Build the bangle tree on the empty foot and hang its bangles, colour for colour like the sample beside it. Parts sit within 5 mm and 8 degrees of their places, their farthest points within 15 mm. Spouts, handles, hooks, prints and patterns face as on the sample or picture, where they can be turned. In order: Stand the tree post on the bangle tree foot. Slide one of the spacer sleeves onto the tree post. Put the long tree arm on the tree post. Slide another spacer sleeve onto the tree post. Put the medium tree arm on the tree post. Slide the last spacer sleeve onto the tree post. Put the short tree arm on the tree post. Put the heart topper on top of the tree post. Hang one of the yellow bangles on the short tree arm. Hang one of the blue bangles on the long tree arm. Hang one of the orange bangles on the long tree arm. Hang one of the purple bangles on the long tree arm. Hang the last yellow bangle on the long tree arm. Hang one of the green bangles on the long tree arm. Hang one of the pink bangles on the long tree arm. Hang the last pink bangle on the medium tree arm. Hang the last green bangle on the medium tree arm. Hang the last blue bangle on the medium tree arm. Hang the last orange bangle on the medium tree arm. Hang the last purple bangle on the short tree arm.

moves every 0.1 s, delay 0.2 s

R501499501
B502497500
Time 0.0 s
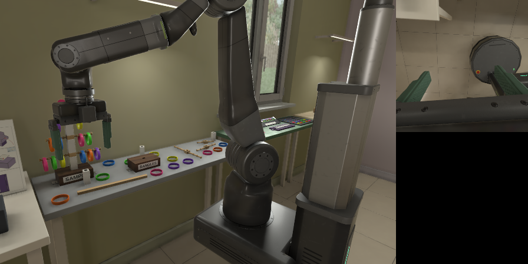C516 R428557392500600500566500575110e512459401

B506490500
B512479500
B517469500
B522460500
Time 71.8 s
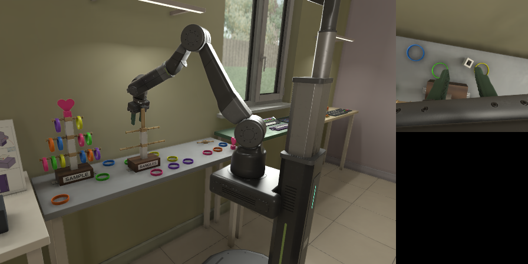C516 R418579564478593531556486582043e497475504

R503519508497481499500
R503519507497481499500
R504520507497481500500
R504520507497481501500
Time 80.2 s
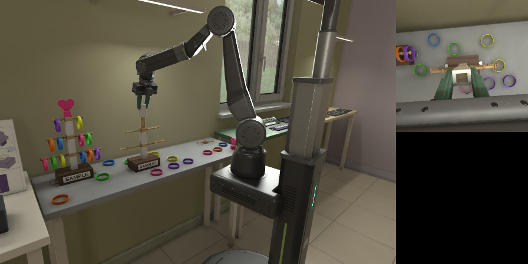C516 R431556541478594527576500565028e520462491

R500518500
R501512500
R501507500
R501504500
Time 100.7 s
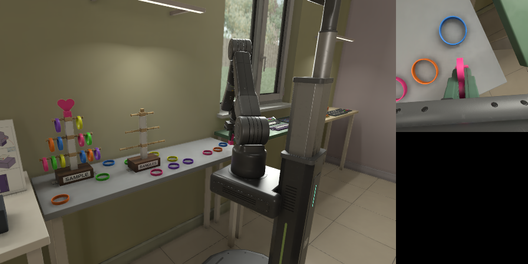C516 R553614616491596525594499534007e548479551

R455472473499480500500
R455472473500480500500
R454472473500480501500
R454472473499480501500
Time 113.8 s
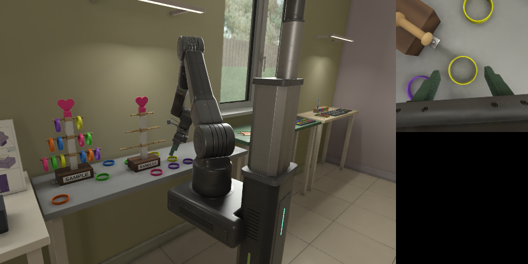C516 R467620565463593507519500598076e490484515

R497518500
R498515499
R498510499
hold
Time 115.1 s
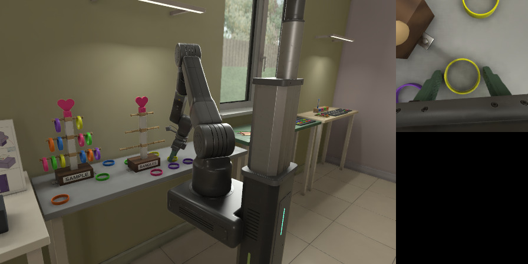C516 R465630565463593507519500598066e487490521

hold
R500500499501500500495
hold
R500500499500500500495
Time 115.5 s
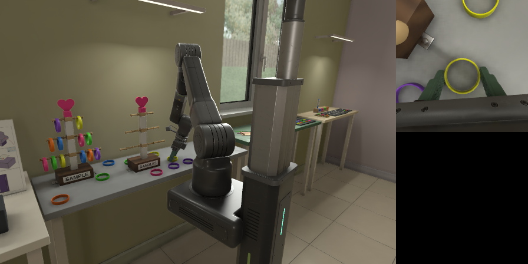C516 R465630565463593507519500598060e487490521

R500498499
R500491499
R501481498499501501500
R503472497494504502500
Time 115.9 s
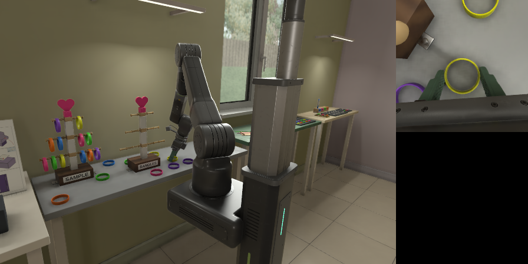C516 R465630565463593507519500598059e487490521

R506469497488507504500
R507471497485509505500
R507475497484509505500
R506477496483509505500
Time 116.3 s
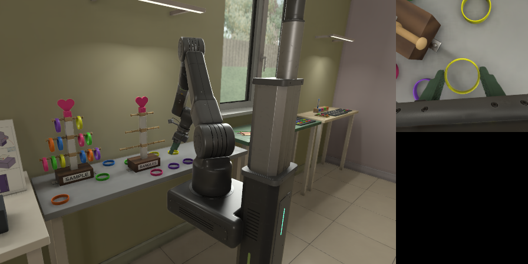C516 R467618565460592500526512596059e491485517

R505476497483510505500
R504476497484510505500
R502476496484510505500
R499476495483510506500
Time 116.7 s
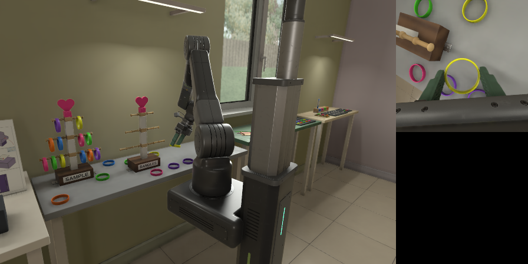C516 R469608564453587484538537585059e497483516

R496476495483509506500
R493477495484509505500
R492476494484510505500
R491476494484510505500
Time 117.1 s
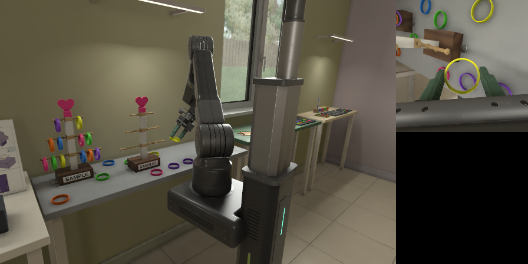C516 R469599562443577471545559567059e501483517

R490476495483509506500
R489476495483509506500
R489476495483510505500
R489475495484510505500
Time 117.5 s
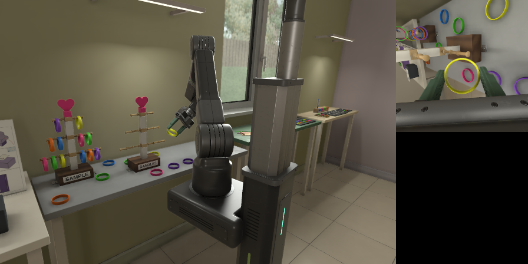C516 R464589561433564462549576544059e503482517

R488476495484509506500
R488477495483509506500
R489477495483509505500
R488477495484510505500
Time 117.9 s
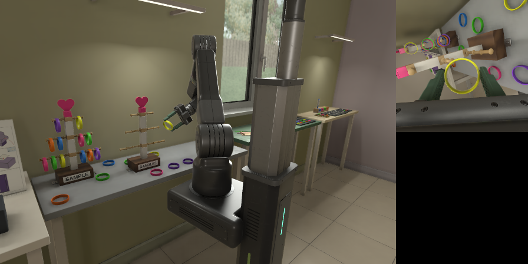C516 R459579559424550459547587517059e504482517

R487478495484510505500
R486480494483509506500
R484482494484509505500
R484485493485508505500
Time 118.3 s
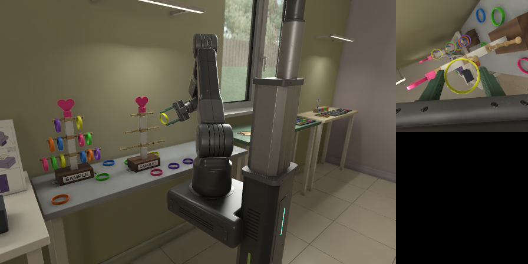C516 R454569557415534460542590488059e505481516

R486488493488507504500
R490493495491505503500
R494496496495503502500
R497498497497501501500
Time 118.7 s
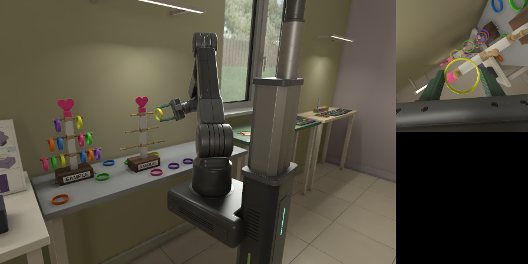C516 R448564555409521464533588466059e505480514

hold
hold
hold
R493500493
R486501488
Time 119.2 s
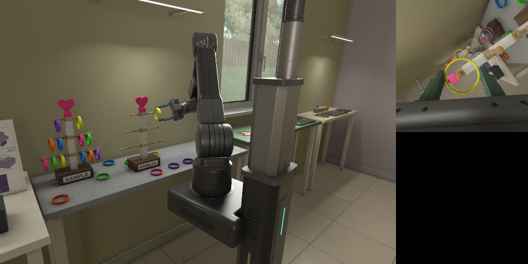C516 R447563554408518465532587461059e505480514

R481503484501500499500
R482505484
R487506488
R494507494
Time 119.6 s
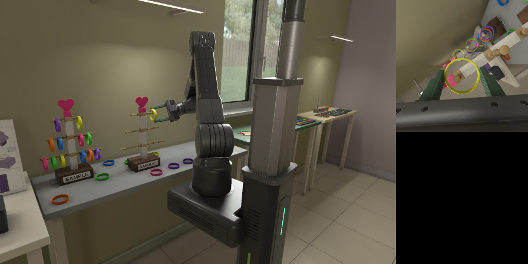C516 R441564550408519465532587462059e502479513

R499505498
hold
hold
R500499498
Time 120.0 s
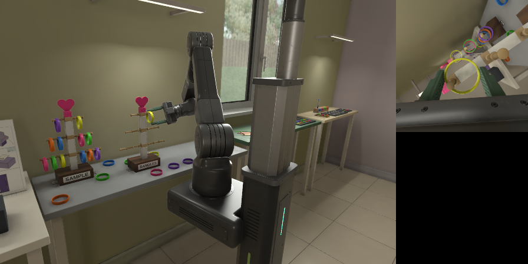C516 R438567548408519465532587462059e500479513

R500499498500499500517
hold
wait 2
R501499499
R508499502501500500500
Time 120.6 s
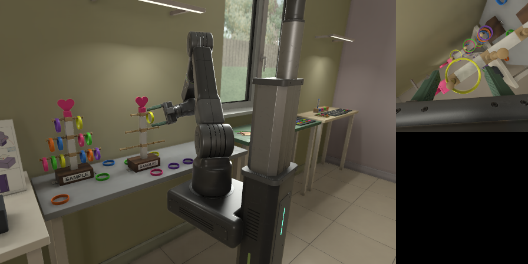C516 R438567548409519464533587462076e500479513

R518499507502500499500
R530504514507501496500
R540512521512501492500
R543518526515501490500
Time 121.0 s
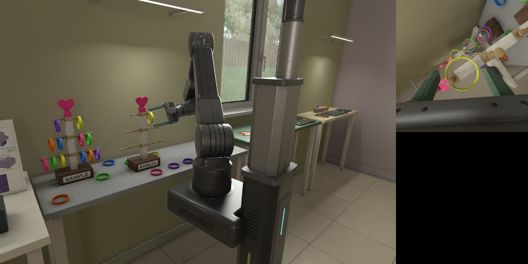C516 R442567549409520464533587463076e502480513

R542521528516500489500
R540522529516500488500
R540522530517501488500
R540522531517501489500
